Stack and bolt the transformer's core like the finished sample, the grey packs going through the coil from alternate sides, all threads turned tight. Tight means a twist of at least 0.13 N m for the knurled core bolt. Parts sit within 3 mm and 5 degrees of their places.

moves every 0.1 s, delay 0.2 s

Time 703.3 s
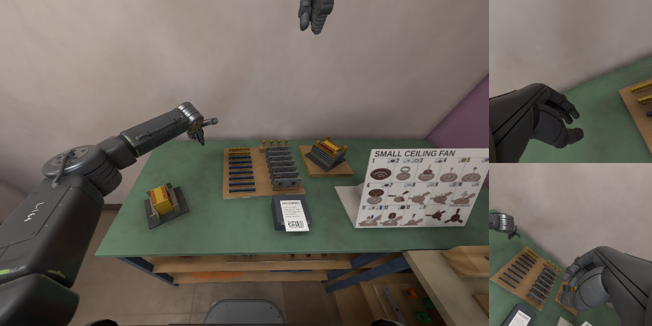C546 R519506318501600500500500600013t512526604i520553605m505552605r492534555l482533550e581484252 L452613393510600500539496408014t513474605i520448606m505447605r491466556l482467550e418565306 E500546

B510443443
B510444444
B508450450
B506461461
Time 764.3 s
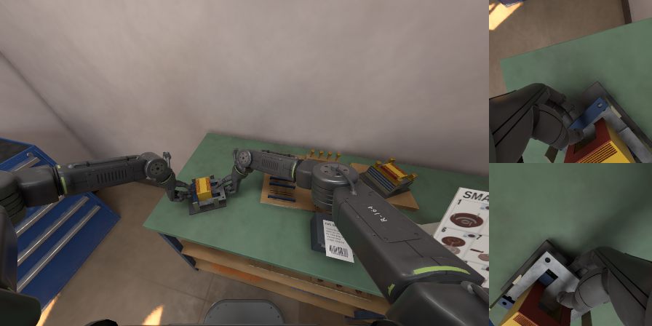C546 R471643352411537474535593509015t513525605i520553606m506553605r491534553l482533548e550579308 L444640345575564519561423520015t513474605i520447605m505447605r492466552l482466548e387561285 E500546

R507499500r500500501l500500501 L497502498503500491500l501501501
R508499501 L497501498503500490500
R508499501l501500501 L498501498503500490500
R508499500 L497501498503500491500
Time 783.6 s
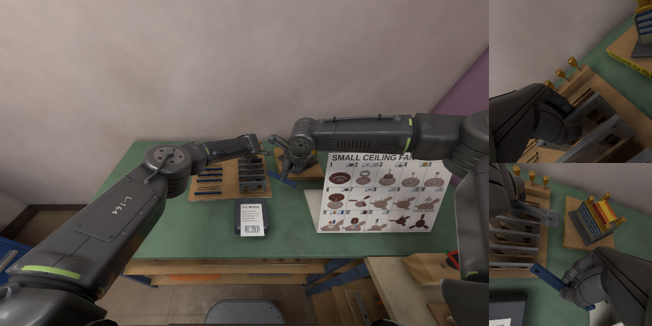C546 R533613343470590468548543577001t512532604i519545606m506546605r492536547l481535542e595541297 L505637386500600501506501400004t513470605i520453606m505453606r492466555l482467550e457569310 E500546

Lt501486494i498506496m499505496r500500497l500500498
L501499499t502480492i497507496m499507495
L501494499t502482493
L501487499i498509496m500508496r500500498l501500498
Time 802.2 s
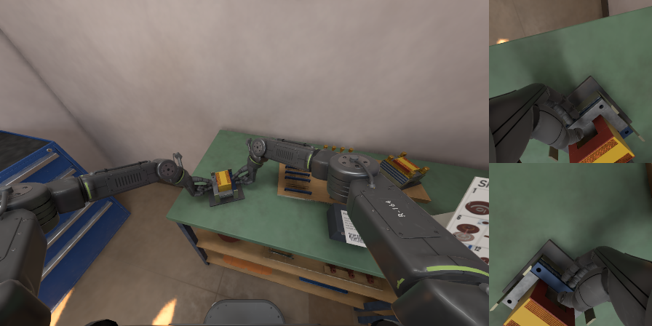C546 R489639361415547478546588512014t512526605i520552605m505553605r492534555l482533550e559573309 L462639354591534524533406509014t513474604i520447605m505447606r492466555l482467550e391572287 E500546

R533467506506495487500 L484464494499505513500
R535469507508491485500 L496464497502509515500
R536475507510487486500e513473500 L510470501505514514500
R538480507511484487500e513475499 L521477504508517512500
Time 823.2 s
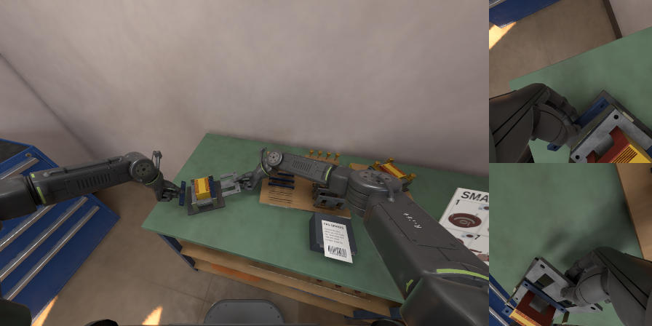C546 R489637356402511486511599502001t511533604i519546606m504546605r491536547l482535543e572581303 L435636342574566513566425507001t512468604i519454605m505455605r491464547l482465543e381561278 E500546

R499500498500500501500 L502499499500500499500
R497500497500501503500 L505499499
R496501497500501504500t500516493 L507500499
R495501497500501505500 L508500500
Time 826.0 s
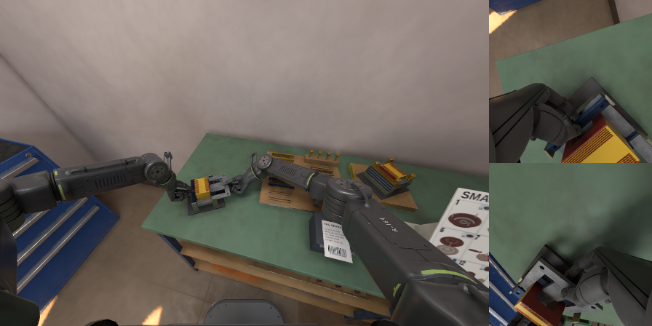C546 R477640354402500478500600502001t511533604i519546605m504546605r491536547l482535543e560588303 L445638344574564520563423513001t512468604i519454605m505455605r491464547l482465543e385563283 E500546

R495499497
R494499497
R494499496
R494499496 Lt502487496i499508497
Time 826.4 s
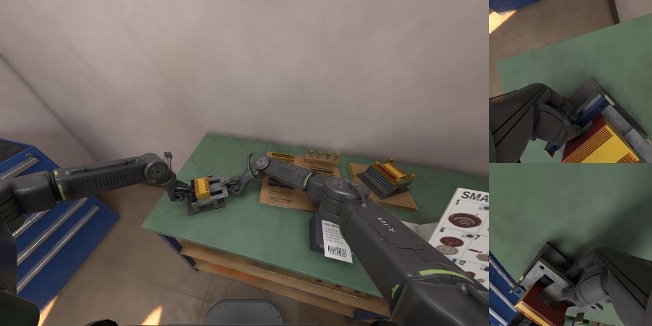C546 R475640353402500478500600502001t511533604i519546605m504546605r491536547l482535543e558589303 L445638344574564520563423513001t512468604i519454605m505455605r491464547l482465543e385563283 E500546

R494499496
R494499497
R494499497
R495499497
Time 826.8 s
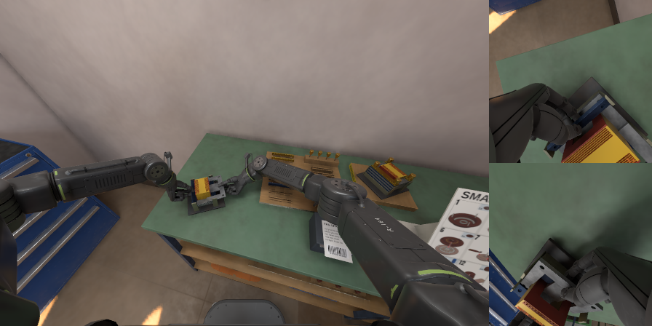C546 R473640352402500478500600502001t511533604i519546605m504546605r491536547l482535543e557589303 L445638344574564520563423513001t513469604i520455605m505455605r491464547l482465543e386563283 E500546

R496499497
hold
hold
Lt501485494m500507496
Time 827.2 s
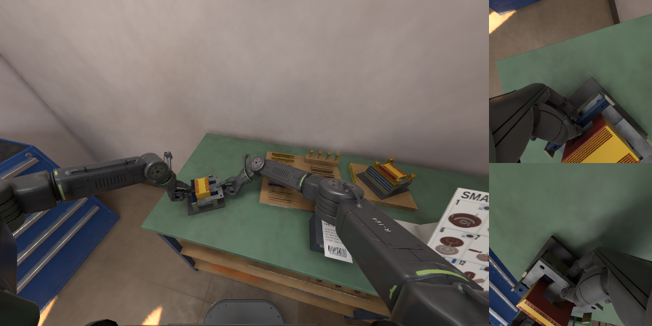C546 R471640352402500478500600502001t511533604i519546605m504546605r491536547l482535543e556589303 L445638344574564520563423513001t513469605i520455605m505456605r491464547l482465543e386563283 E500546

hold
hold
R501498498501500499500t501511496i499494497m500494497 Lt500491497i499505498m499505498
R501498498501499496500t500503499i500499499m500498499 L500498498t500498500i500501500m499501500
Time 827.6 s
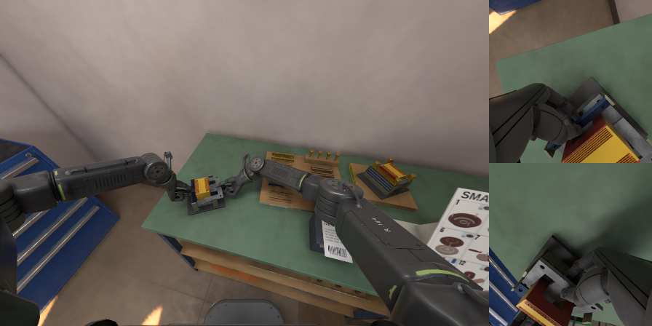C546 R470641352402500478500600502001t511533604i519546605m504546605r491536547l482535543e555589303 L445638344574564520563423513001t513468604i520455605m506455605r491464547l482465543e386563283 E500546

R501498499502499493500t500499500i500501500m500501500 L500497498t500501500i500499500m499500500
R501498499502499491500t500499500i500501500m500501500 L499496498t500501500i500498500m500499500
R500498499502498490500t500498500i500502500m500502500 L499495498t500502499m500498499
R500497499502498490500t500497500i500502500m500502500 L499496498t500502500i500498500m500498500
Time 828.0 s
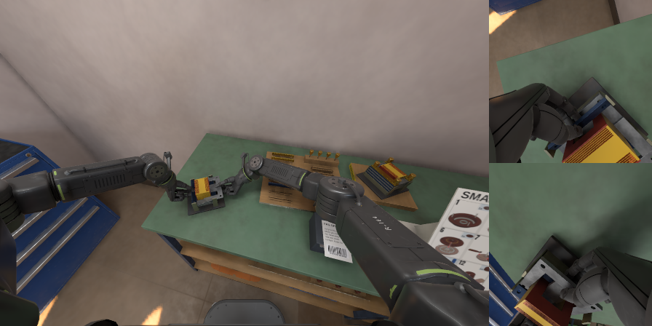C546 R470641352403505478505600503003t511531604i520548606m504547606r491536547l482535543e555588304 L445638344574564520563423513004t513470605i521454605m505454606r491464547l482465543e385563283 E500546

R500498498502498489500t500495500i500505500m500504500r500500501l500500501e493483507 L498496498t500504500i500495500m500494500r500500501l500500501
R501498498502499489500t501496500m500504499r500498505l501498504 L498498499500499500500t500503500m500495500r500501505l500502504
R501498499502499489500i500503499m501503499r500499504l500499503 L497499499499499500500i499497500r500501504l500501503
R503498500502499491500t501499500i500501500m501501500r500498504l501498504 L497500500l501502503
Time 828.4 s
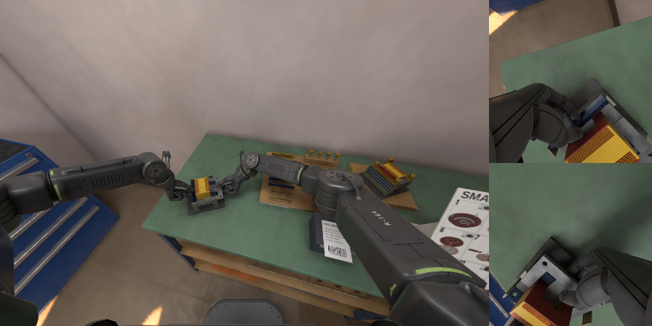C546 R470641352405518476517598505011t511528604i520552606m504551606r491536547l481535544e554583306 L444637344574564520563423513011t513473605i521450605m505450605r491464547l482465543e385562282 E500546

R504499500502499493500i500499500r500500504l500499503 L497500500498499500500r500502503l501501504
R506499500t501500500l501499503 L497500500499499499500
R507499500r500501503 L497500499500499497500r500501503
R508499500500500499500r500500502 L497501498501499494500
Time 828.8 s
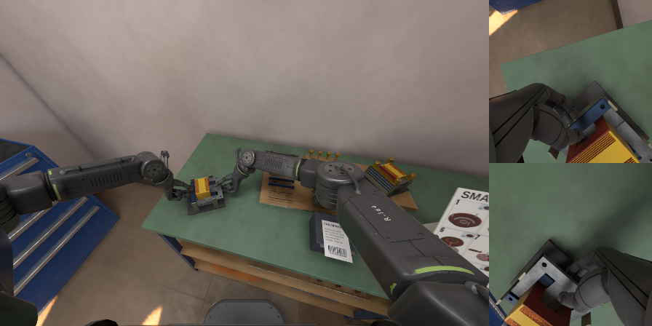C546 R471641352407528475527596508014t512526604i520553605m505553606r492534553l482533548e553578308 L443637344574564520563424515014t513474604i520448605m505448605r491467552l482468548e385562282 E500546

R507499500l500500501 L497502498502499492500
R507499500 L497502498502500490500r500499501
R508499501 L497501498503500490500l500500501
R508499501 L497501498503500489500
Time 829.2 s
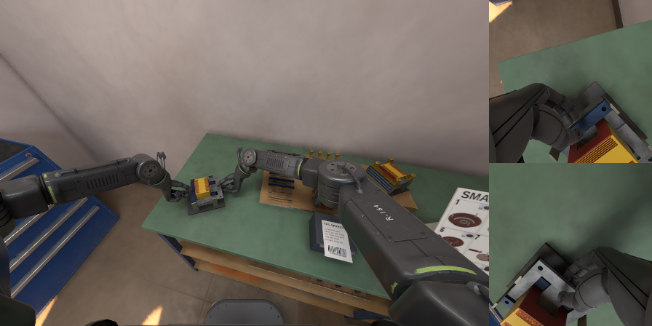C546 R473641353408529475528596508014t512526604i520552605m505553606r492534555l482533550e554578308 L442637344578559522557419515014t513474604i520448605m505448605r491467554l482468549e383563280 E500546

R508498500 L497501498503500491500
R507497500 L498501498502500494500
R506495500 L499499498501500497500
R504494500 L500499499
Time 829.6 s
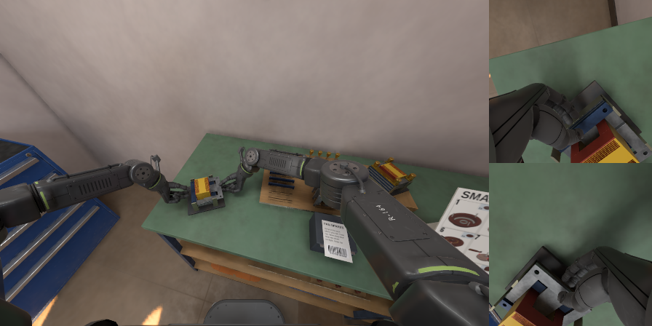C546 R475641353408529475528596508014t513526604i520552605m505553606r492534555l482533550e556578308 L441638344584549523547413512014t513474604i520448605m505448605r491466555l482468550e381565276 E500546

R503493499 L501499499
R502493499
R501493499
R499495498
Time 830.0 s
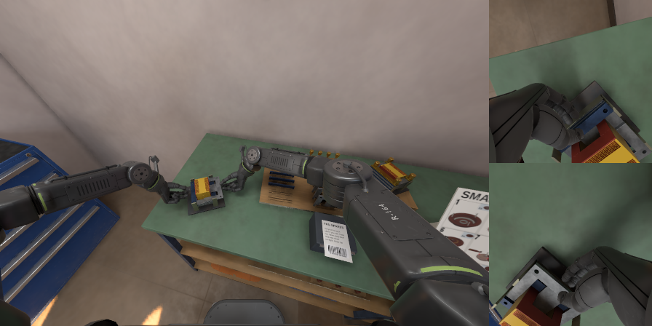C546 R476639354408529475528596508014t513526604i520552605m505553606r492534555l482533550e557577308 L440638344585547523546412512014t513474604i520448605m505448605r491466555l482468550e381566275 E500546

R497497497
R495498497
R494499497
R494499497
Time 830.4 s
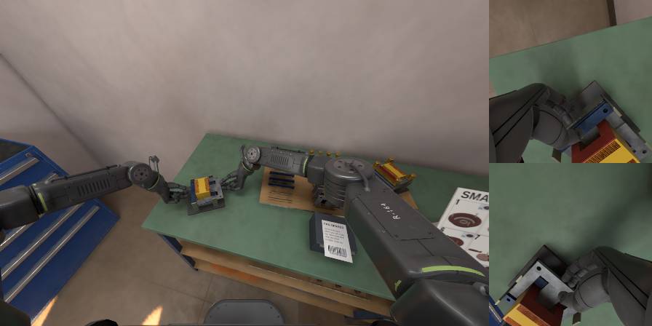C546 R475638353408529475528596508014t513526604i520552605m505553606r492534555l482533550e557576308 L440638344585547523546412512014t513474604i520448605m505448605r491466555l482468550e381566275 E500546

R494499497 L502499499
R495499497 L503499500
R495499497 L505499500
R494499497m500499499 L506499500e503499505
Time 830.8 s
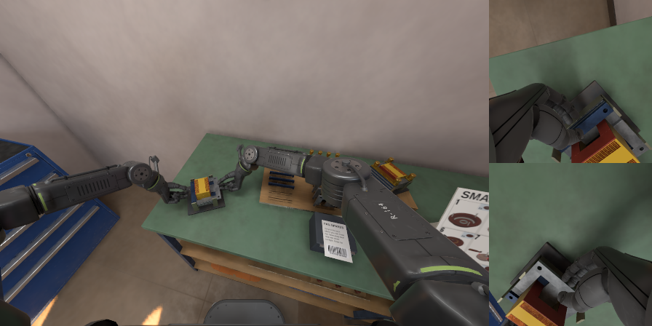C546 R474638353408529475528596508014t513526604i520552605m505553606r492534555l482533550e556576308 L440638344585547523546412512014t513474604i520448605m505448605r491466555l482468550e381566275 E500546

R494499496 L506499500e504498507
R494499496 L506499500
R495499497
R496499497m500500501 L504499500
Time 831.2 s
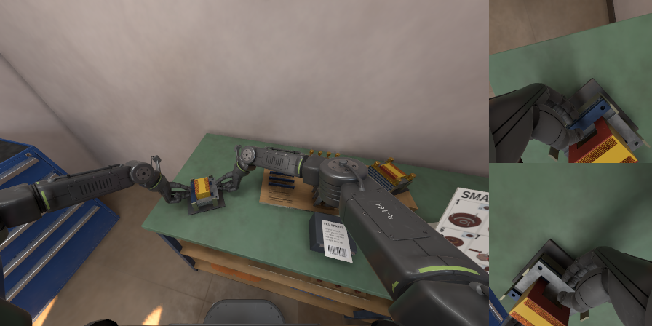C546 R471638352408529475528596508013t513526604i520552605m505552605r492534555l482533550e554576308 L442638344585547523546412512014t513474604i520448605m505448605r491466555l482468550e381565276 E500546

L503499500
R498500497m500501501 L504499500
R498500498
hold
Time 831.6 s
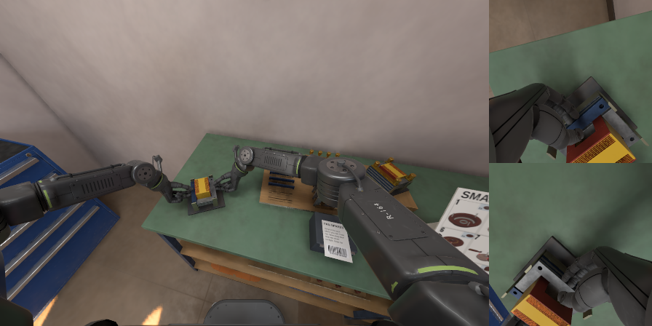C546 R470637352408529475528596508013t513526604i520552605m505552605r492534555l482533550e553576308 L443638345585547523546412512014t513474604i520448605m505448605r491466555l482468550e382565277 E500546

Rm500501500
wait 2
R507497500 L495497497
R515494502500500499500 L488494495i501500500
R523485505501500497500e515485503 L479485493499500503500
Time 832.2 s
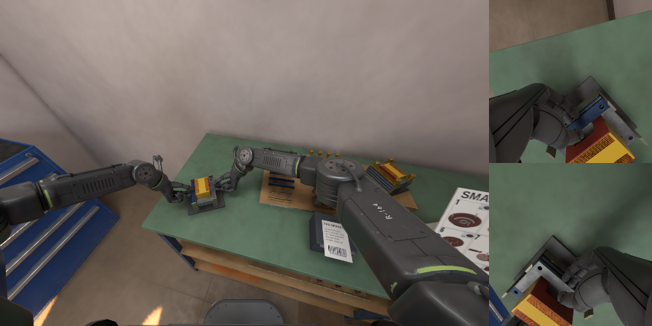C546 R469638352408529475528596508013t513526604i520552605m505552605r492534555l482533550e553576308 L443638345585547523546412512014t513474604i520448605m505447605r491466555l482468550e382565278 E500546

R528477506502499493500 L476477492498501507500
R531468508505497489500 L478469494499504512500
R533464510507495486500 L485466496500507515500i499500500
R533467512510491486500 L497471501503512515500
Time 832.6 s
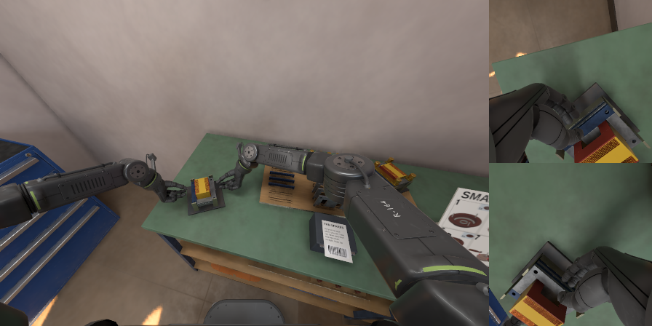C546 R475634353409532475531595509014t513526604i520552605m505553605r492534555l482533550e558572309 L438634343584550523548413513014t513474604i521448605m505448605r491466555l482468550e379563274 E500546

R533473514512487487500 L507478505505516513500
R533477516513485488500 L515485508507519512500
R534478518513484488500 L519487509507520511500
R535478519513485488500e504478501 L521486509508520511500
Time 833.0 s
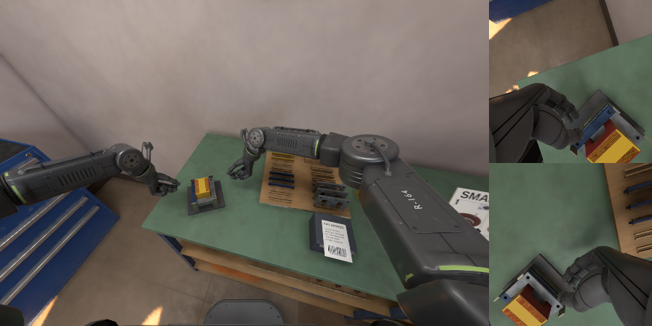C546 R485625357416547473543588519014t513526604i520552605m505553605r492534555l482533550e563561311 L434626343577561516561421507014t513474604i520448605m505448605r491466555l482468550e379558274 E500546

R536477519513486487500e504477499 L522485509508520511500
R537476520514487487500e505477499 L524485509508519510500e514490521
R537476520514487487500e506480498 L525485509508519510500
R538477520514487486500e505480498 L527484510508520510500
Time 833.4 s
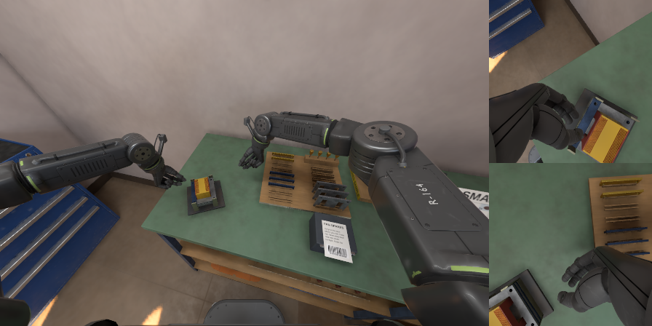C546 R498617363431564467550576542014t513526604i520552605m505553605r492534555l482533550e565553310 L440621346570571503571432482014t513474604i520448605m505448605r491466555l482468550e383556280 E500546

R538478520514488486500 L528484510508520511500
R539480520514488485500 L530484511508520511500
R539482519514489485500 L532484511508519511500
R539485518514488485500 L533484511509519510500
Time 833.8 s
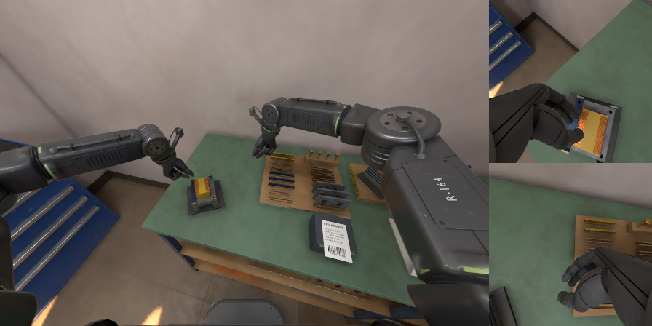C546 R511610371447579469553559561014t513526604i520552605m505553605r492534555l482533550e567546310 L448616349561579495571443460014t513474604i520448605m505448605r491466555l482468550e388553287 E500546

R539488516514488486500 L535485511509519510500e526485522
R538492514514488485500 L537486511509520510500e531479523
R538496511513488485500 L538487512508519511500
R536503507512487486500 L540489512508519511500
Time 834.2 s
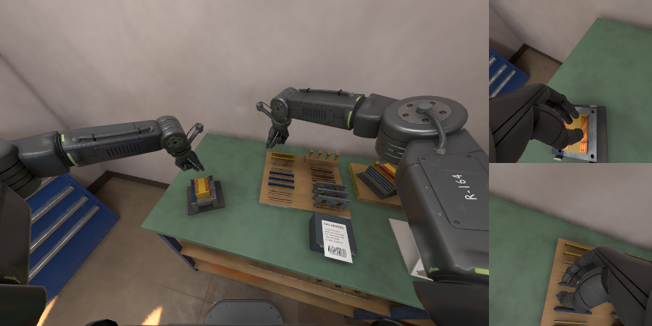C546 R523606377464590476552541575014t513526604i520552605m505553605r492534555l482533550e571541308 L457612353550586491567455441014t513474604i520448605m505448605r491466555l482468550e395550294 E500546

R533508504511487488500e515496494 L540490512508519511500
R528513500510488490500e514498495 L542493512509520511500
R522515497508490491500e513501495 L542496513509520511500
R516514496506492494500e510504497 L543500513508520511500
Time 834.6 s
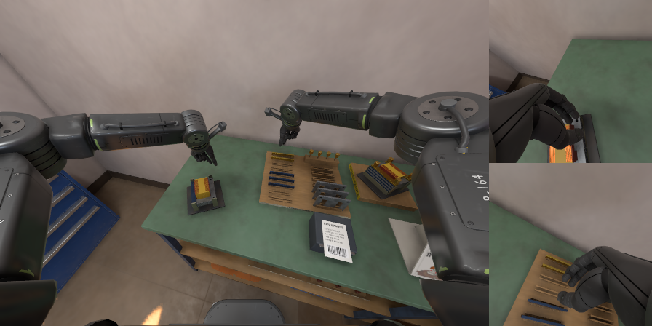C546 R537606382484598487544519588014t513526604i520552605m505553605r492534555l482533550e577539305 L471608357535593489555471422014t513474604i520448605m505448605r491466555l482468550e407544301 E500546

R511511496504494496500 L543504513508519510500
R506506497 L542508512507519510500
L539511511507518510500
R500500498500500499500 L533513509506516509500
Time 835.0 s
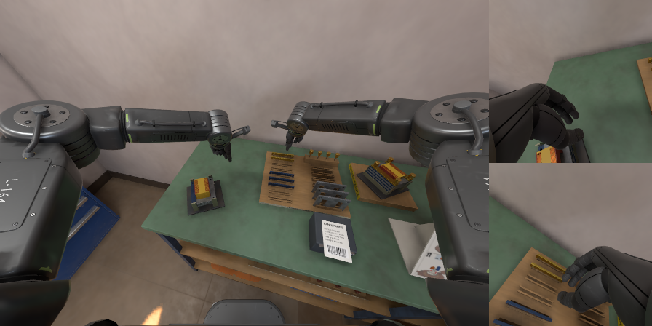C546 R544611381493600494535508593014t513526604i520552605m505553605r492534555l482533550e581539304 L485608362520598492537485408014t513474604i520448605m505448605r491466555l482468550e420543307 E500546

L527513507505513507500
L519511505504510505500
L513508503503507503500
L507505501
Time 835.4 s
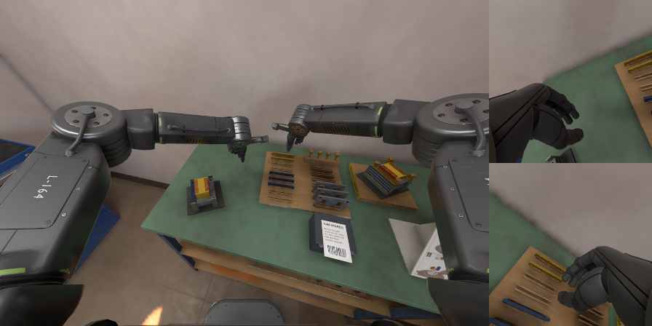C546 R545612381495600494535507594014t513526604i520552605m505553605r492534555l482533550e581539303 L497612366508600496520494402014t513474604i520448605m505448605r491466555l482468550e432545311 E500546

hold
hold
hold
R500499499
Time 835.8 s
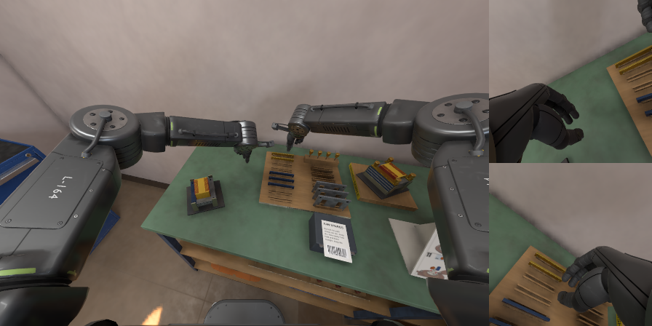C546 R545612381495600494535507594014t513526604i520552605m505553605r492534555l482533550e581539303 L500614367505600498514497401014t513474604i520448605m505448605r491466555l482468550e436547311 E500546

hold
L498499499
L497500499
hold
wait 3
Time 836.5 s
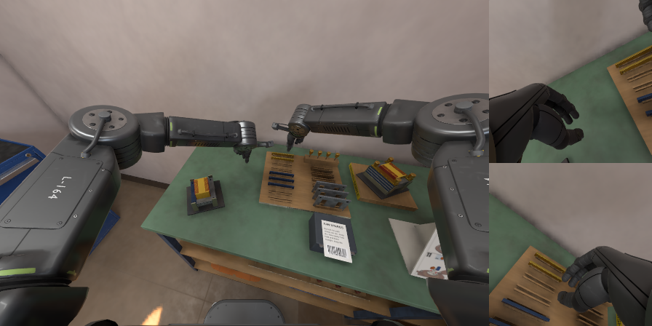C546 R545612381495600494535507594014t513526604i520552605m505553605r492534555l482533550e581539303 L500614367505600498514497401014t513474604i520448605m505448605r491466555l482468550e436547311 E500546

B500497497
B498487489
B496473478
B493460467
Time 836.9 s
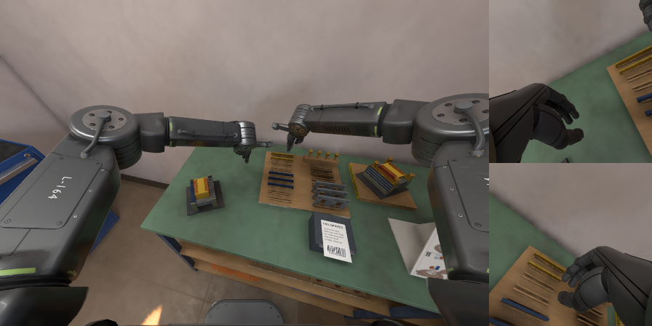C546 R545611381495600494535507594014t513526604i520552605m505553605r492534555l482533550e582539304 L500614367505600498514497401014t513474604i520448605m505448605r491466555l482468550e436547311 E500546

B492451459
B490445454
B490443452
B490445454
